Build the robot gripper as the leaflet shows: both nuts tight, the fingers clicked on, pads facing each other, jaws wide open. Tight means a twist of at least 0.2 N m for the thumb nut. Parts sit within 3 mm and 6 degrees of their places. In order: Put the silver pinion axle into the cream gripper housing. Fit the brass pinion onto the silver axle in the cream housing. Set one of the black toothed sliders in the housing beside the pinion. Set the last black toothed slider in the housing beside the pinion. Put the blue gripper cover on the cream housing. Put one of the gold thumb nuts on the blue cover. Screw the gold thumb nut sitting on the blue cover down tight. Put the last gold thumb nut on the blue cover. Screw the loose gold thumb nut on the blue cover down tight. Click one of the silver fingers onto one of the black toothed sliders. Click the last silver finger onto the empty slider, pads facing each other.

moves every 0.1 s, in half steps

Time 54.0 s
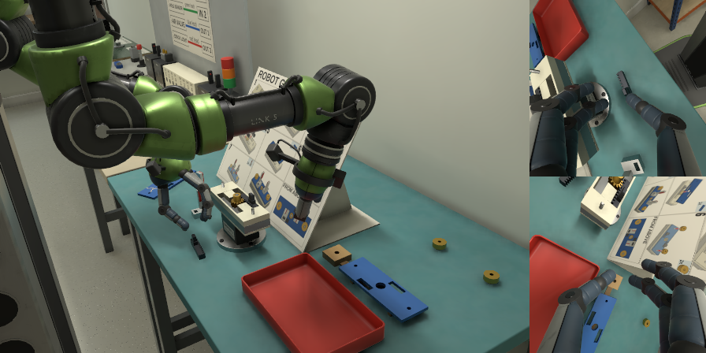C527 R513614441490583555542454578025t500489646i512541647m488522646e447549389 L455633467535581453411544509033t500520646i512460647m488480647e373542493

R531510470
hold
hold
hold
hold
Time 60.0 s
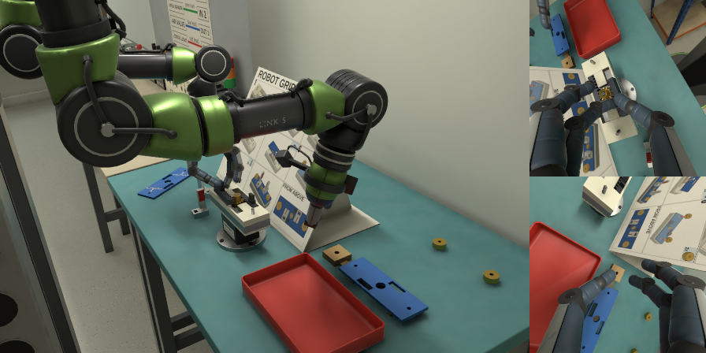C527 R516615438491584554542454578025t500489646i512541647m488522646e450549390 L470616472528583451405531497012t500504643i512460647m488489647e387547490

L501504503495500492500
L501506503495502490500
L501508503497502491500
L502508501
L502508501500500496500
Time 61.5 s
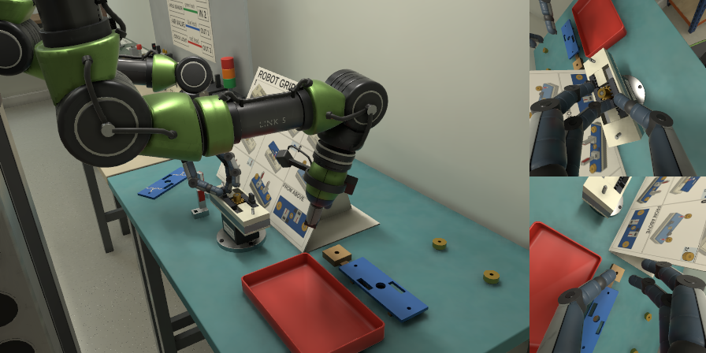C527 R516615438491584554542454578025t500489646i512541647m488522646e450549390 L470620472544577454413549500012t500503643i512460647m488488647e378544489

L496506502
hold
Lt500500499m500505500
L497500501m500507500
Lm500508499
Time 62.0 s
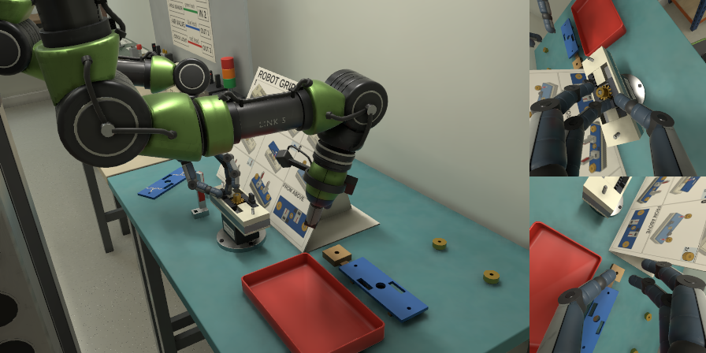C527 R516615438491584554542454578025t500489646i512541647m488522646e450549390 L470621473545577455414550500013t500504643i512460647m488488648e378544489

Lm500510498
Lt500497499m500511496
Lt500495499m500511495
hold
Lt500509503m500491500
Lt500516504m500493500
Lt500516504m500493499
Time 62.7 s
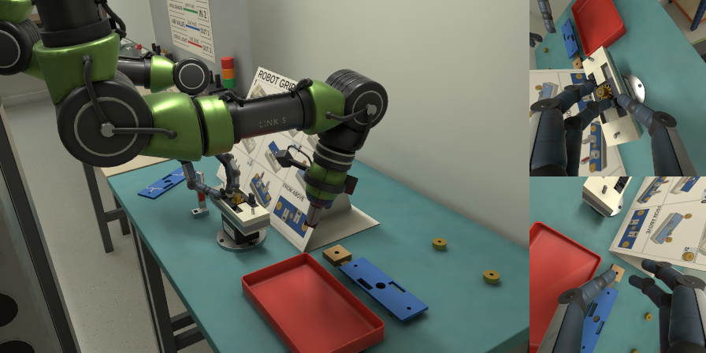C527 R516615438491584554542454578025t500489646i512541647m488522646e450549390 L470620473545577455414550500020t500509644i512460647m488484648e378544489

Lt500517504m500491500
Lt500517504m500495501
Lt500498500m500497500
Lt500490498
Lt500488498
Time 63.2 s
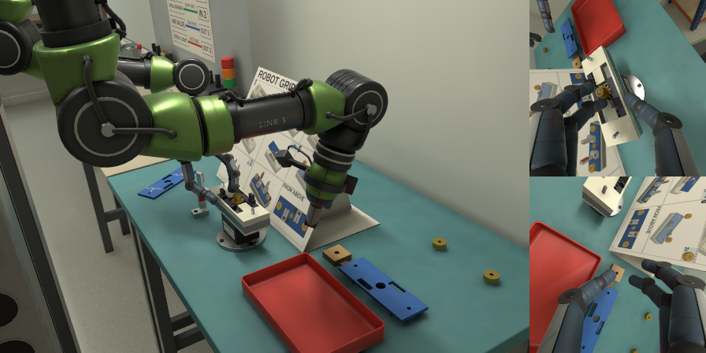C527 R516615438491584554542454578025t500489646i512541647m488522646e450549390 L469621473545577455413550500030t500516647i512460647m488478648e378544489

Lm500499499
Lt500496499
L498500499
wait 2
R515506488491512499500t500481500i500488500m500507500 L499486502
R533514474478526498500t500473500i500497500m500515500 L498472506
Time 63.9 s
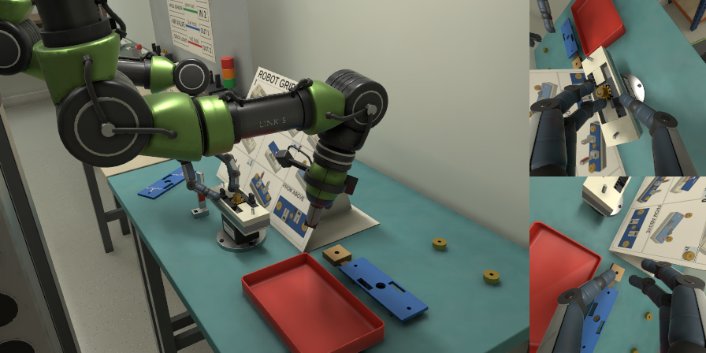C527 R517616438492584553543455578029t500485646i512539647m488524646e450549390 L469620473545577455413550500025t500511646i512460647m488477647e378544489

R553526458465540499500t500473499i500502499m500517500 L496462521
R566538450456550502500t500484499i500506500 L495462542499500502500
R572548447452554505500i500504500 L494468572500502504500
R571554448450554508500 L492478597500502504500
R561556456454550509500 L489490614
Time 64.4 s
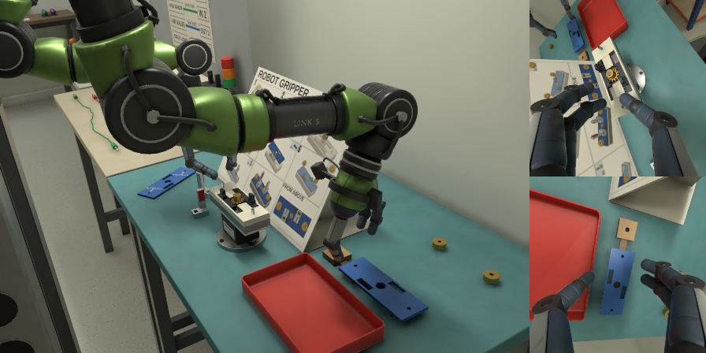C527 R532625426504597523572481567064t500459645i512540647m488540646e464547395 L468613485543578454413549501025t500511646i512460647m488477647e380544482

R552554464460544510500 L484498621
R535544475473534509500 L483504620500498500500
R521530482481522507500 L481510611501498498500
R506516490488512504500 L482514591502498497500
R502506497494506501500 L486516570
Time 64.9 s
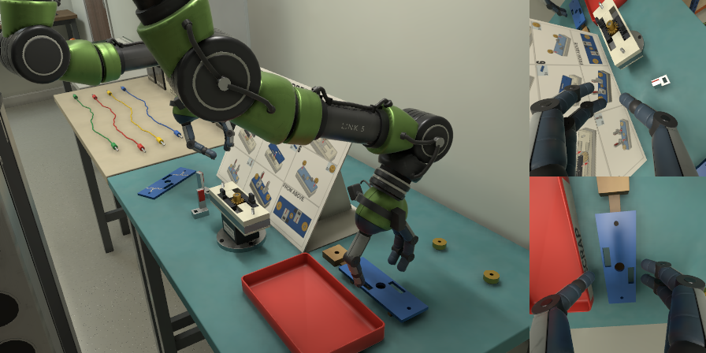C527 R540635420500600501587500549065t500458645i512540647m488540646e482541401 L465614510544577453413550500025t500511646i512460647m488477647e394547478

L491510540
R498500499
R498500499500500500500
L500500500
hold
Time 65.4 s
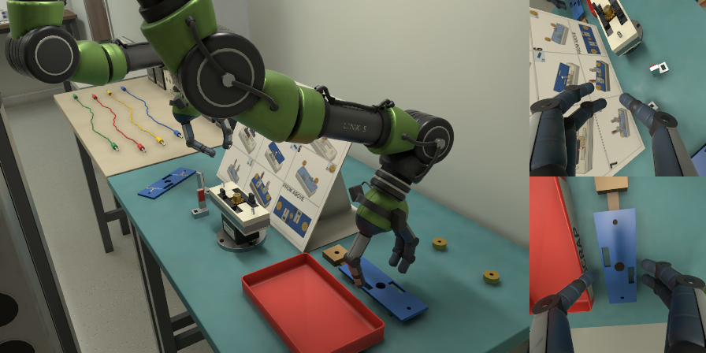C527 R540635420500600500588500548065t500458645i512540647m488540646e483541402 L464615515545577454413550500025t500511646i512460647m488477647e396547479

hold
hold
R498508499
R500518500
R502526501
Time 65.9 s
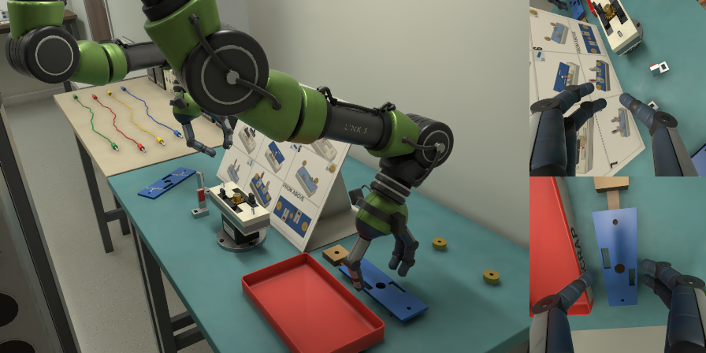C527 R540638420500600500588500548065t500458645i512540647m488540646e484540402 L464615515544577454413550500025t500511646i512460647m488477647e396547479

R503530502
R500528500
R500520500
R498510499
hold
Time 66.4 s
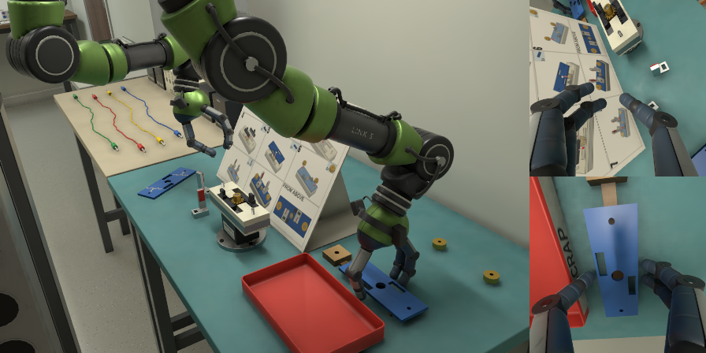C527 R541643420500600500588500548065t500458645i512540647m488540646e489537404 L465615515544577454413550500025t500511646i512460647m488477647e396547479

hold
hold
Rt500508500i500492500m500492500
Rt500502500i500498500m500498500
Rt500508499i500494499m500494499
Rt500505500i500495500m500495500
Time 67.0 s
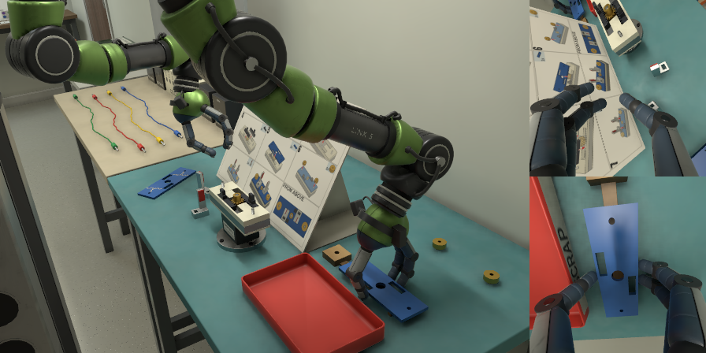C527 R541643420500600500588500548054t500464645i512535646m488535646e489537404 L465615515544577454413550500025t500511646i512460647m488477647e396547479

hold
Ri500498500m500498500
Rt500509498i500494499m500494499
R498498499t500516496i500489498m500489498
R498486499t500517496i500487498m500488498
R497470501500496500500t500517496i500486497m500486497
R491452506503486499500
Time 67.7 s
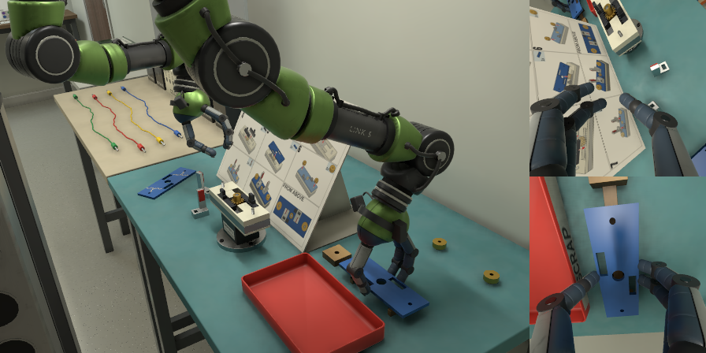C527 R541640421500600500587500549051t500467645i512534647m488534646e487539404 L465615515544577454413550500025t500511646i512460647m488477647e396547479

R482438513505474496500
R474434519511462490500
R467434522514452485500
R460436525517442480500
R460436525518436476500
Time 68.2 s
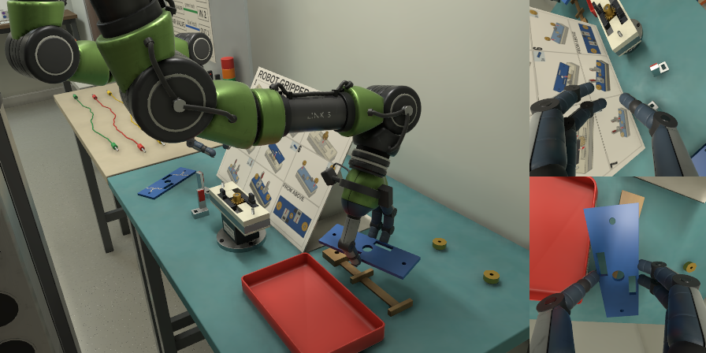C527 R534625426508599512564486576050t500466645i512534647m488534646e467546398 L464615515544577454413550500025t500511646i512460647m488477647e396547479

R459436526517432473500
R458436528516430472500
R457438530512428474500
R456444531510426478500
R451458535505424482500
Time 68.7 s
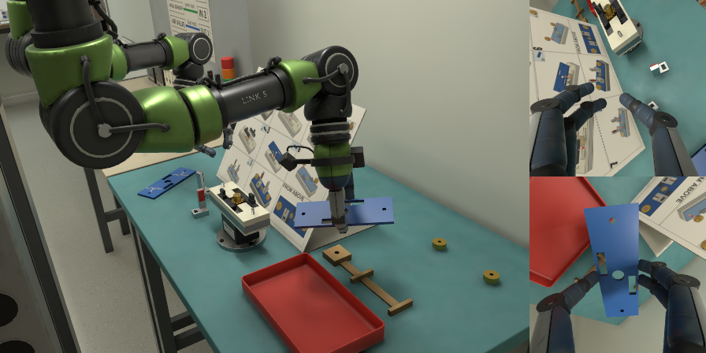C527 R525611433515595529509470595050t500466645i512534647m488534646e447549389 L464615515544577454413550500025t500511646i512460647m488477647e397547479

R446474539500422486500
R441488543498422489500
R439496547495422492500
R441498548494422491500
R439498547491422492500
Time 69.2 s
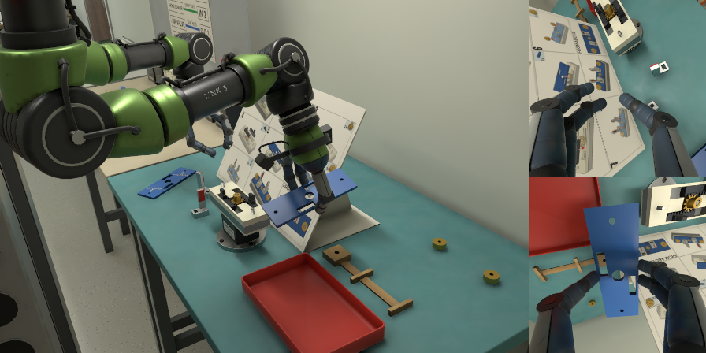C527 R512609444503595531449475582050t500466645i512534647m488534646e439548381 L465615515544577454413550500025t500511646i512460647m488477647e397547480

R441498548492422490500
R438498548491422492500
R438498548491422492500
R438498548490422489500
R439500547490422489500
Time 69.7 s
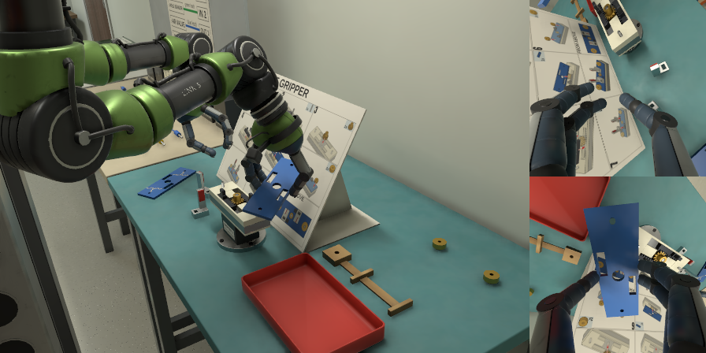C527 R498609455494597522409486538050t500466645i512534647m488534646e439548377 L464615515544577454413550500025t500511646i512460647m488477647e397547479

R439502547489422488500
R441508548489422488500
R441516548487424487500
R442524546487424487500
R443528544487428487500
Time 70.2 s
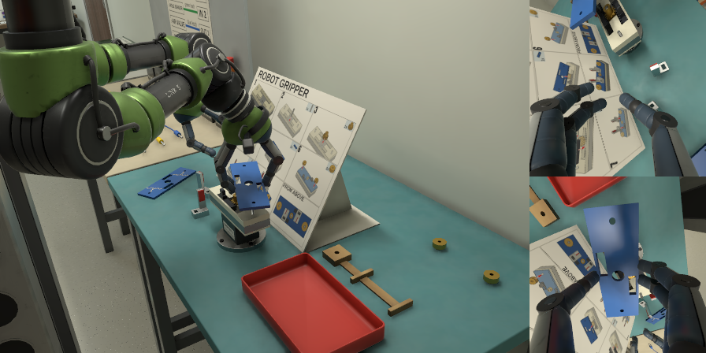C527 R485613465495600506402497479050t500466645i512534647m488534646e443548376 L464615515544577454413550500025t500511646i512460647m488477647e397547479

R451526535488440490500
R463518528491454492500
R478510516496470495500
R487506509499484497500
hold
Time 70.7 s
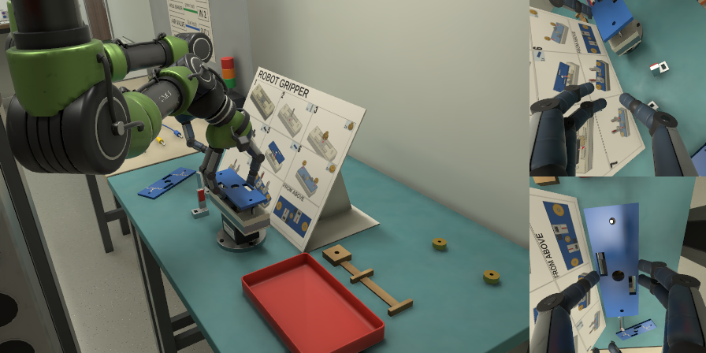C527 R478616471500600500412500452050t500466645i512534647m488534646e445548378 L464615516544577454413550500025t500511646i512460647m488477647e397547479

hold
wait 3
R499500497
R501504498499500502500
R501508498
R501510498
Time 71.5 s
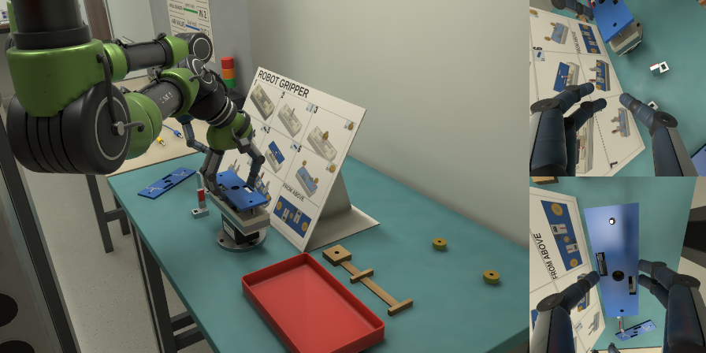C527 R479617470499600500412499452050t500466645i512534647m488534646e445548379 L464615515544577454413550500025t500511646i512460647m488477647e397547479

R501512498
R500510500
R498508499
R498506499
hold
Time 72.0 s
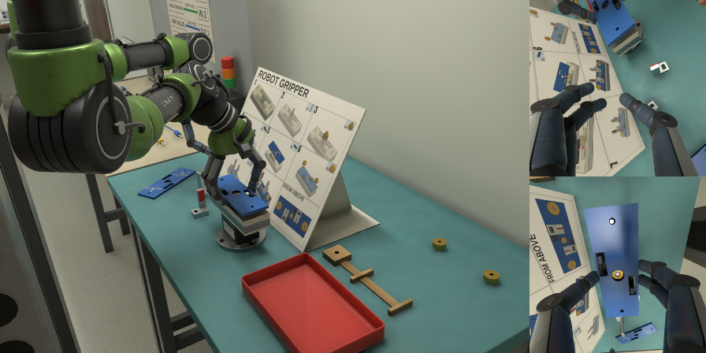C527 R479620470499600500412499452050t500466645i512534647m488534646e445549379 L464615516544577454413550500025t500511646i512460647m488477647e397547479

hold
hold
R498502499
R498508499
R498512499
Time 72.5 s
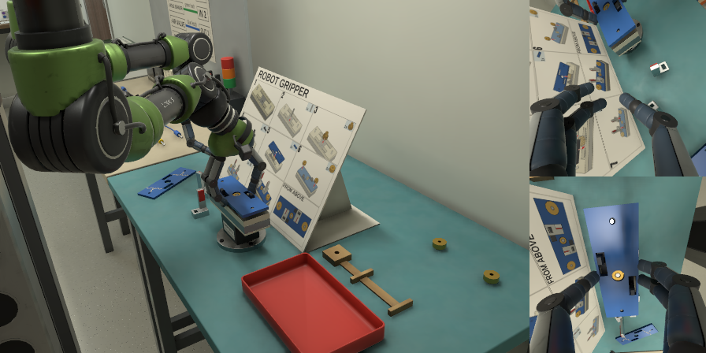C527 R479621470499600500412499452050t500466645i512534647m488534646e445549379 L464615516544577454413550500025t500511646i512460647m488477647e397547479

R498512499
hold
hold
hold
Rt500512498i500489498m500490498 L495492497507514497500
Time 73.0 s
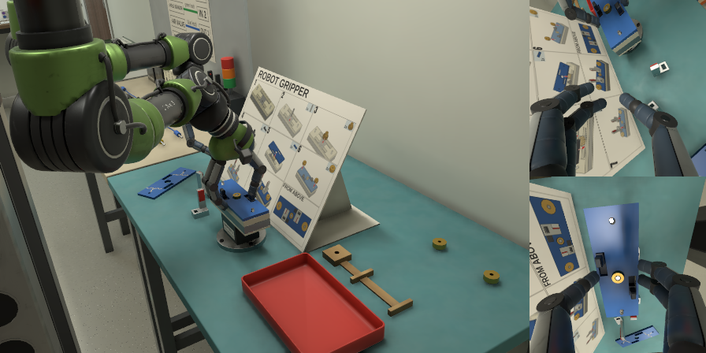C527 R479623471499600500412499452050t500466645i512534647m488534646e445549380 L464615516544577454413550500025t500511646i512460647m488477647e397547479

Rt500504500i500496500m500496500 L493486496513530494500
Rt500499500i500501500m500501500 L490478494523550491500
R499496497t500498500i500502500m500502500 L488472492528562490500
R499484497t500497500i500503500m500503500 L485468493530570491500
R499468497500502500500t500496500i500504500m500504500 L485468493529572492500
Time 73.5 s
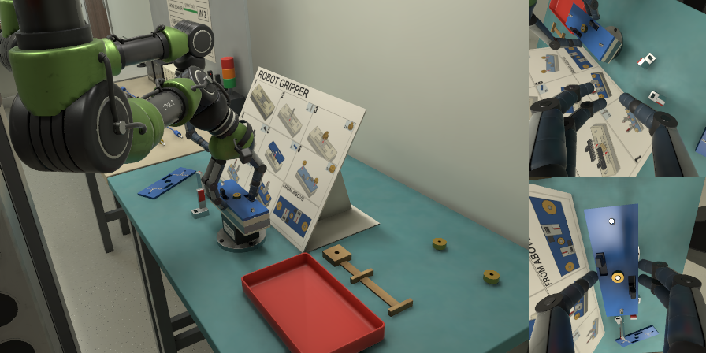C527 R479622470499600500412499452056t500464645i512536647m488536646e445549380 L462611514532582453424552540025t500511646i512460647m488477647e392547478

R502454494502508501500t500496500i500504500 L485470493528574494500
R505448489505516503500 L485472490527574496500
R511454476512532510500t500498500 L485474490524576499500
R517466466518548516500 L483474489523576501500
R521478456523560520500 L483476489522576502500
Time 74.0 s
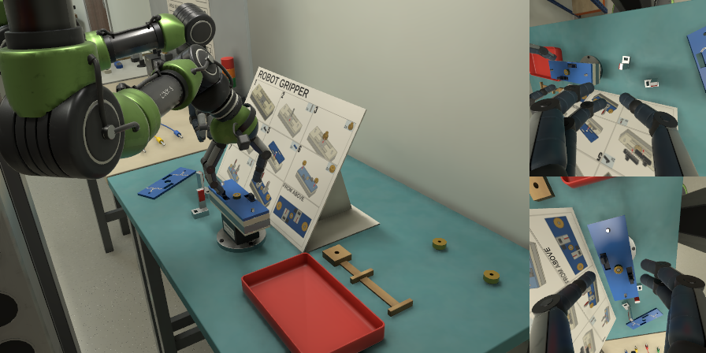C527 R481612467494600507405497468063t500459645i512540647m488539646e443548375 L458605513507591459464540584025t500511646i512460647m488477647e385545479

R523484453525568521500 L483476489521576504500
R524486451528570520500 L483476489522576507500
R526488455528572520500 L481476488522576507500
R529492462526572519500 L481476488519576507500
R534494469526572519500 L480478487519574507500
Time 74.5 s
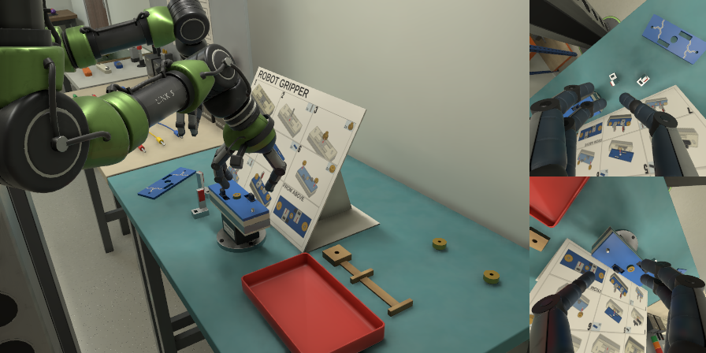C527 R487609457489594533404481521063t500459645i512540647m488539646e435546367 L454599511482596479520524595025t500511646i512460647m488477647e377543484

R541498477527572517500 L479484489519572500500
R545500481527572517500 L476490489520570491500
R546502484527572517500 L476498489516560486500
R545500486526574519500 L479500491512546484500
R545502486526574519500 L487502494508528488500
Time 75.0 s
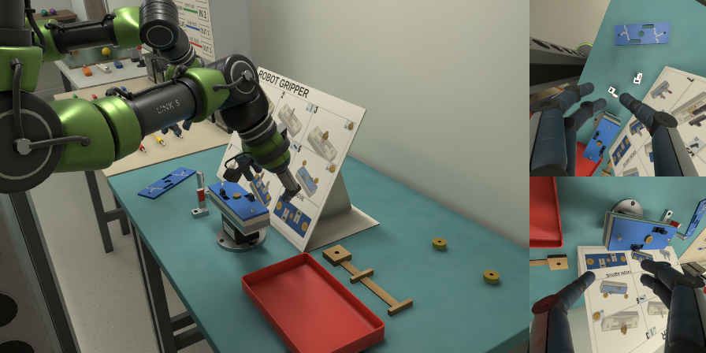C527 R497608454502583556434459563063t500459645i512540647m488539646e429545367 L449597509483598503565509576025t500511646i512460647m488477647e361536490

R546500487527572517500
R549502486527572517500
R549502486527572517500 L501500498
R550502489526572519500
R547500490528572520500
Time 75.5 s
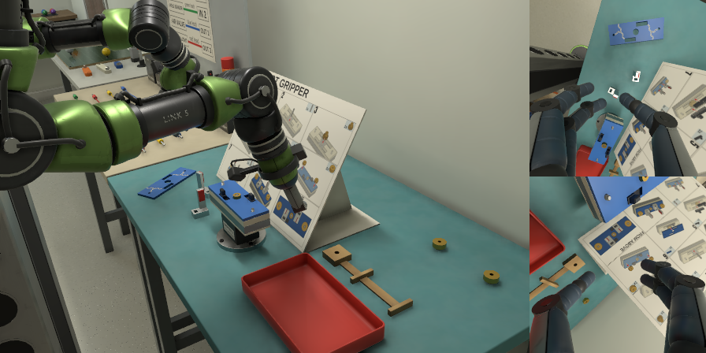C527 R509608451527571565483437576063t500459645i512540647m488539646e427545371 L448598509485599506569506572025t500511646i512460647m488477647e359535491

R548500493528572520500
R547502494528572520500
R548500495528572520500
R551500495529572521500
R551500495529570521500
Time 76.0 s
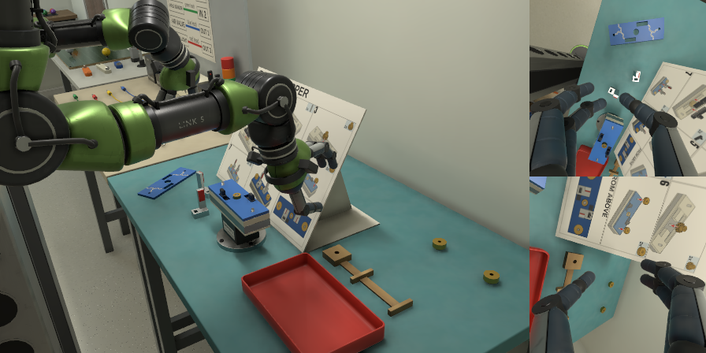C527 R520608450552564557534423555063t500459645i512540647m488539646e430547376 L448598509485599506569506572025t500511646i512460647m488477647e359535491

R551500495529570521500
R550500496528570523500
R550500496527570525500
R553498496527570525500
R553498496528570527500
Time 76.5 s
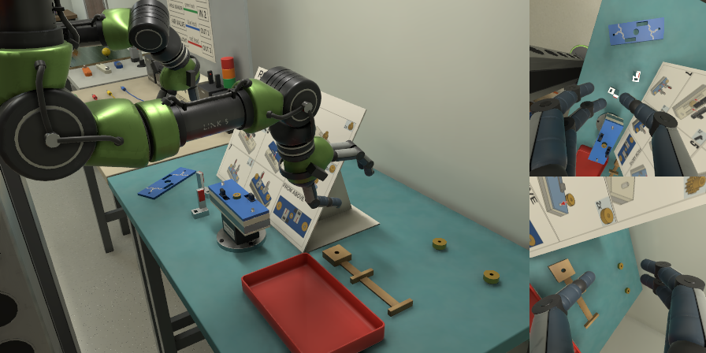C527 R533609448567564538566426508063t500459645i512540647m488539646e436548381 L448598509485599506569506572025t500511646i512460647m488477647e359535491

R552500497528570527500
R553502499527568529500
R554502501525568531500
R554504504524568532500
R553506506525568535500
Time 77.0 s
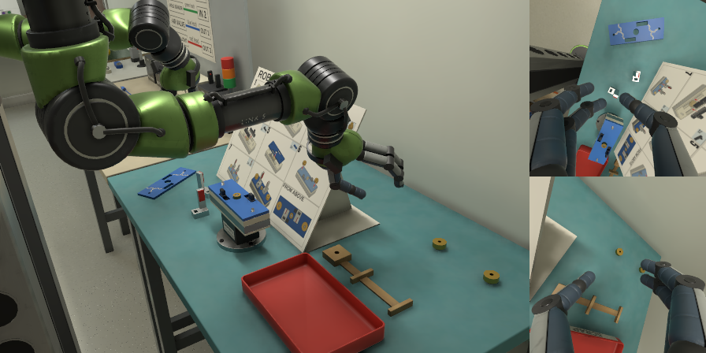C527 R545609448565574515571446455063t500459645i512540647m488539646e447549389 L448598509485599506569506572025t500511646i512460647m488477647e359535491

R555508507525568535500
R555508507522566536500
R555508507521566537500
R555508507520566539500
R555508507519566541500
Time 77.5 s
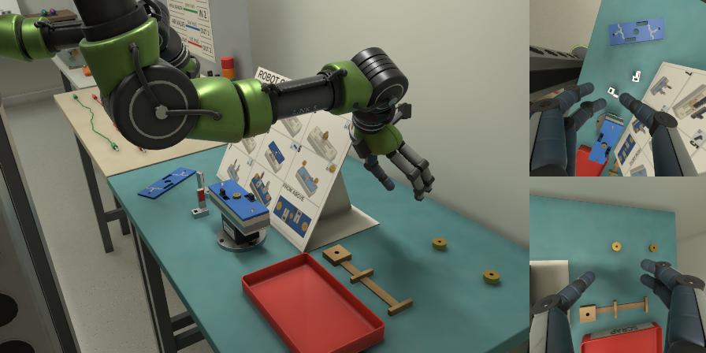C527 R558612449544590499547476415063t500459645i512540647m488539646e464547397 L449598509485599506569506572025t500511646i512460647m488477647e359535491

R556508505518564542500
R556508505516564541500
R556508505515566540500
R554508504514564537500
R544506502511556531500
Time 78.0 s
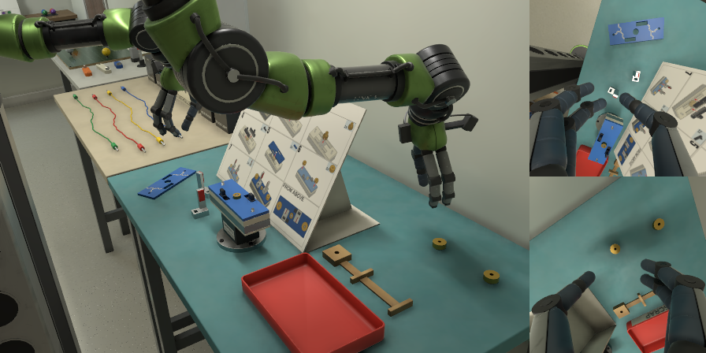C527 R570615451511599497501497400063t500459645i512540647m488539646e486539404 L449598509485599505569506572025t500511646i512460647m488477647e358535491

R532504502508542522500
R519502500504526512500
R510500499504514505500
hold
hold
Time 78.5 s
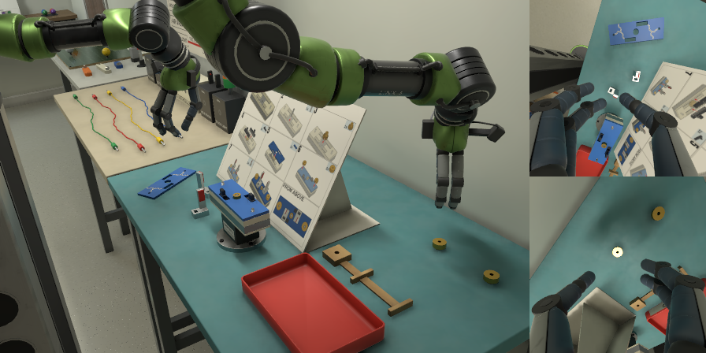C527 R575616451500600500480500402063t500459645i512540647m488539646e494535405 L449598509485599506569506572025t500511646i512460647m488477647e358534491

hold
R498504499 L498502499
R498516499e502516501 L498516499e501518498
R498532499e502534501 L498532499e501536498
R498548499e503546502 L498550499e501550498
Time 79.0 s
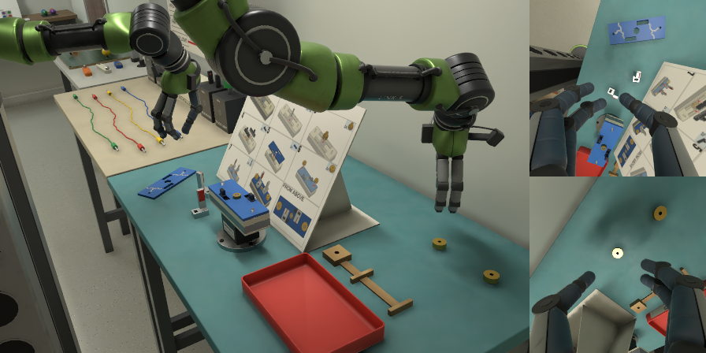C527 R575619451500600500480500402063t500459645i512540647m488539646e494537405 L448601509485599505569506572025t500511646i512460647m488477647e358537491

R498556499e505546503 L498556499e501550498
R498554499e505544503 L498556499e501550498
R498548499500500500500e503546502 L498550499e501548498
R497546501e502546501 L498546499e501548498
R497544501e502548501 L498544499e501548498
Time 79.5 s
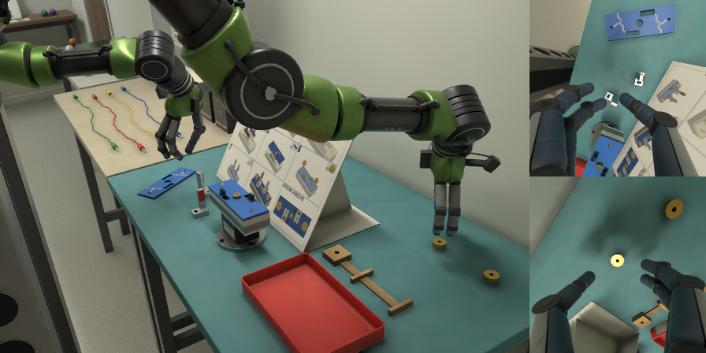C527 R575631451500600500480500402063t500459645i512540647m488539646e494548406 L449613509485599505569506572025t500511646i512460647m488477647e359548491

R498536499e497550501 L498536499e500548500
R498520499e497538498 L498522499e500536500
hold
hold
hold
hold
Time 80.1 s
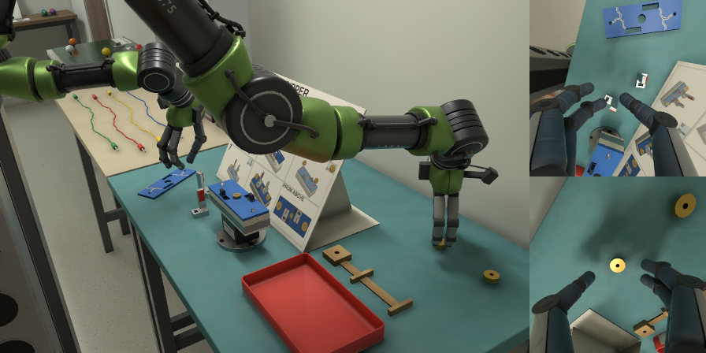C527 R575636451500600500480500402063t500459645i512540647m488539646e494555405 L448618509485599506569506572025t500511646i512460647m488477647e358555491

Rt500503500i500497500m500497500
Rt500512500i500488500m500488500
Rt500512500i500488500
Rt500504500i500497500m500498500
Rt500505499i500496499m500496499
Rt500502500i500497500m500497500
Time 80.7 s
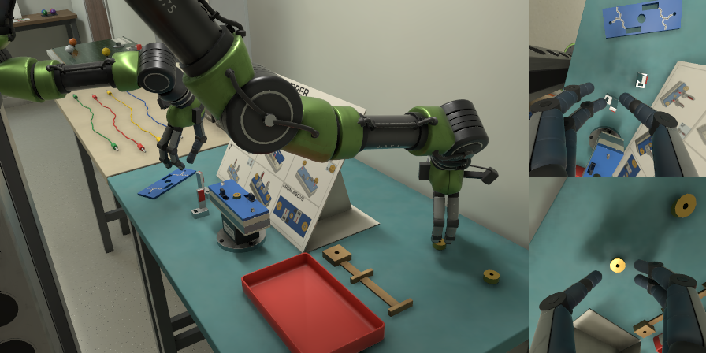C527 R575636451500600500480500402044t500469645i512531647m488531646e494555405 L449618509485599506569506572025t500511646i512460647m488477647e358555491

Rt500504499i500496499
Rt500509498i500492499m500493499
Rt500501500i500499500m500499500
Rt500506499i500495499m500495499
R498500499t500497502i500502501m500501501
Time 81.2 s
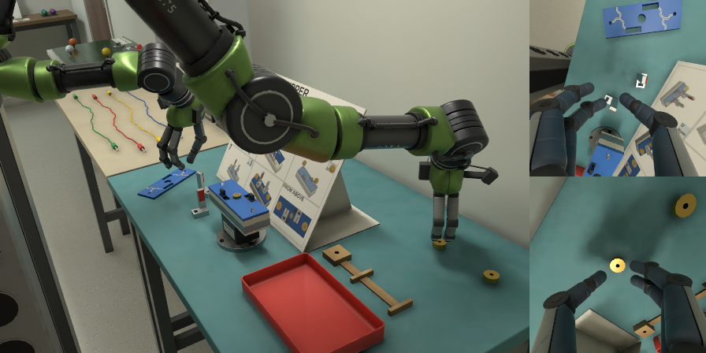C527 R575636451500600500480500402030t500477644i512524646m488524646e494555405 L449618509485599505569506572025t500511646i512460647m488477647e358555491

R500508500
R500516500t500496501i500502501
R501526503
R501532503
R499530502
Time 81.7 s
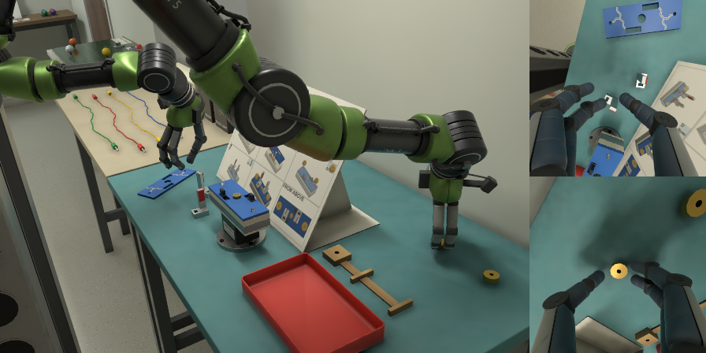C527 R575641451500600500480500402035t500473645i512526647m488525647e496553407 L449618509485599506569506572025t500511646i512460647m488477647e358555491

R500522500
R498512499
hold
hold
hold
Rt500507500i500492500m500492500
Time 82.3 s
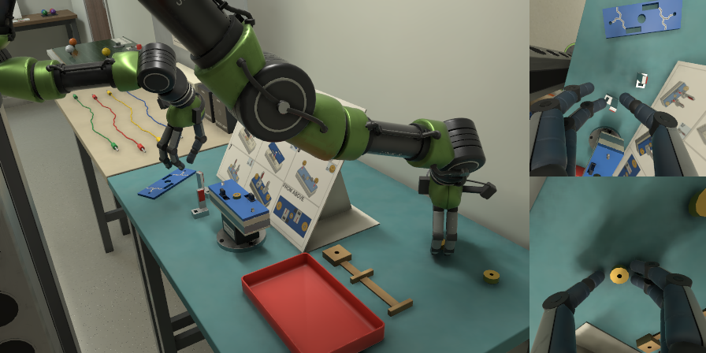C527 R575644451500600500480500402035t500473645i512526647m488525647e498552407 L449618509485599506569506572025t500511646i512460647m488477647e358555491

Rt500512500i500488500m500488500
Rt500512500i500489500m500489500
Rt500504499i500496499m500496499
Rt500507496i500493497m500493497
R498500499t500513494i500489495m500489495
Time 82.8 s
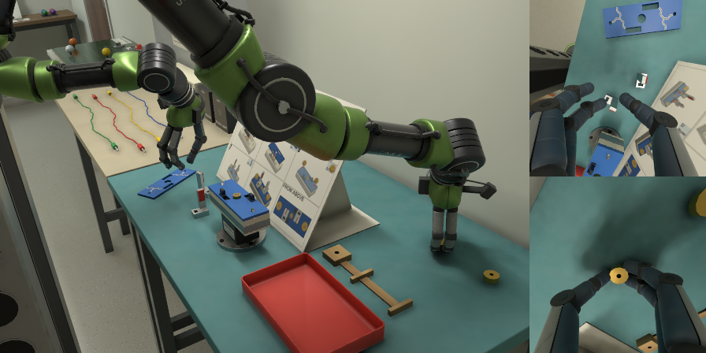C527 R575644451500600500480500402016t500483644i512516646m488516646e498552407 L449618509485599505569506572025t500511646i512460647m488477647e358555491

Rt500514494i500489496m500489496
R498496499t500514495i500488496m500489496
R498482499t500513495
R494468498500498500500
R479452496500492500500
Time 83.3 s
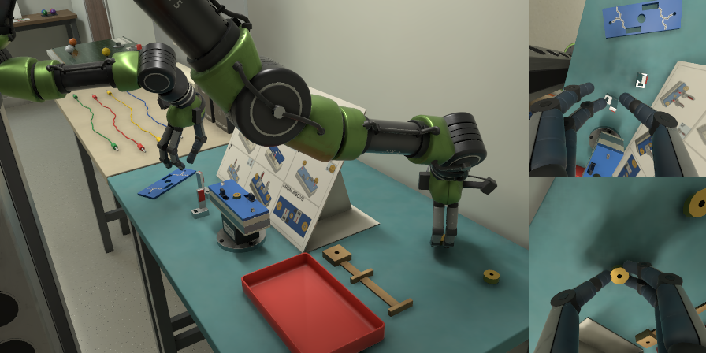C527 R575640451500600500481500402015t500484644i512516646m488515646e496553407 L449618509485599505569506572025t500511646i512460647m488477647e358555491

R460442491500484500500
R438434486500474500500
R419430481500468500500
R404426479500462500500
R395422478500458500500
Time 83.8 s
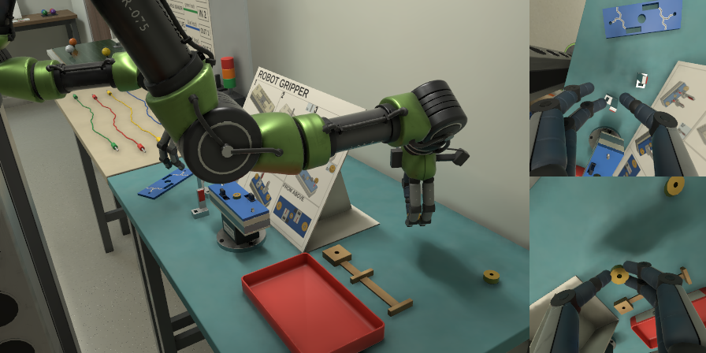C527 R559625448501600500504500400015t500484644i512516646m488515646e480562401 L449618509485599505569506572025t500511646i512460647m488477647e358555491

R391420477499456502500
R388424478499454502500
R384434480499454502500
R379448484499454502500
R372466492499454502500
